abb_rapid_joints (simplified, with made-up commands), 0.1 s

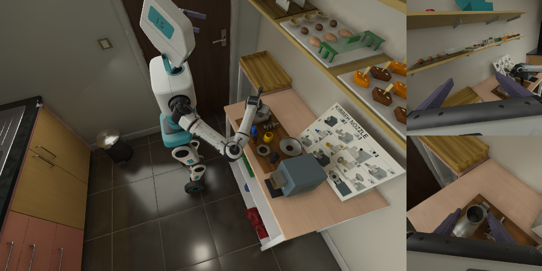R joints 61 49 -61 110 -114 67 14, 542 -141 106, 43 37 -82, 66 -75 0, 81. L joints 43 73 52 139 -66 92 32, 279 268 523, 87 -47 -17, -48 -87 -6, 128. Torso joints 397. Base. Camera 81 -898 1075, 5 57 -82, 97 -22 -10
T_ROB_R: MoveAbsJ [60.7,49.5,-61.2,109.8,-113.9,67.4,13.5], v10, fine, tool0;
T_ROB_R: g_MoveTo 80.6;
T_ROB_L: MoveAbsJ [42.8,72.9,52.0,138.6,-66.3,92.1,32.2], v10, fine, tool0;
T_ROB_L: g_MoveTo 128.0;
Set_torso [397.0];
Set_base [0.0,0.0,0.0];

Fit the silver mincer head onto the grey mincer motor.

T_ROB_R: MoveAbsJ [60.6,49.5,-61.2,109.8,-113.9,67.3,13.5], v10, fine, tool0;
T_ROB_R: g_MoveTo 40.6;
